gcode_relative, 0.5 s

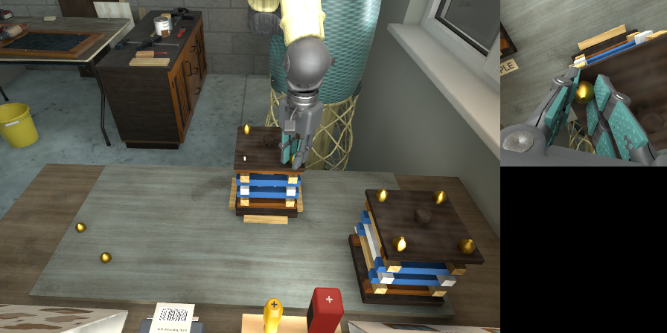R 687 -105 1044, 0 0 -100, -57 -82 0, 21. Base. Camera 1261 -150 1514, -74 -8 -67, -11 99 0

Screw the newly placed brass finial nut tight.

G91 G1 X-0.9 Y-0.8 Z0.0 A-0.1 B0.0 C5.9 S35.9
